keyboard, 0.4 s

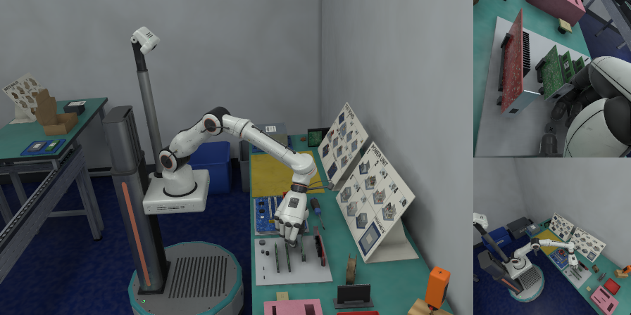R 138 1050 1285, -3 100 -3, -46 -4 -89, 10, tips 24 44 154, 25 89 157, 9 62 105, -14 57 94, -30 55 85. Base. Camera 1048, -4 46 89, 100 9 0

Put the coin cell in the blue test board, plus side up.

> a1 f2 w1 x4 thumb 0 4 1 index 0 -3 0
